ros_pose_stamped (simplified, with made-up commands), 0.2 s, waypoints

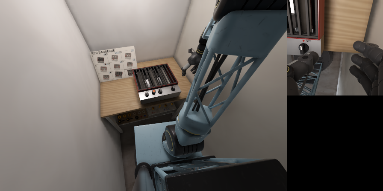R 526 -242 243, 0 0 -100, 14 -99 0, 69, tips 0 -47 176, 30 45 178, 0 45 178, -30 45 178. Base. Camera 9 194 794, 53 -7 -84, -13 -99 0
pose: {position: {x: 0.5261, y: -0.2419, z: 0.2432}, orientation: {x: -0.997, y: -0.072, z: -0.001, w: 0.001}}
gripper: {position: 0.0694}
thumb: {thumb_x: 0.0000, thumb_y: -0.0473, thumb_z: 0.1759}
index: {index_x: 0.0303, index_y: 0.0452, index_z: 0.1782}
middle: {middle_x: 0.0000, middle_y: 0.0454, middle_z: 0.1784}
ring: {ring_x: -0.0303, ring_y: 0.0454, ring_z: 0.1783}
base: {forward: 0.0000, left: 0.0000, turn_left: 0.000}

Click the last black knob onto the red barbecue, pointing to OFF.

finished: true
